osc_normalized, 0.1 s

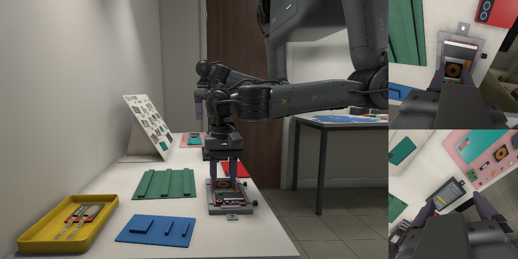R 329 -250 163, 0 0 -100, -50 -87 1, 94. L 305 208 36, 0 0 -100, -100 1 0, 40. Base. Camera 377 775 273, 0 -99 -17, -100 0 -3

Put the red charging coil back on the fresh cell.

[0.000, 0.000, 0.000, 0.000, 0.000, 0.000, -1.00, 0.000, 0.000, 0.000, 0.000, 0.000, 0.000, 0.03, 0.000, 0.000, 0.000]
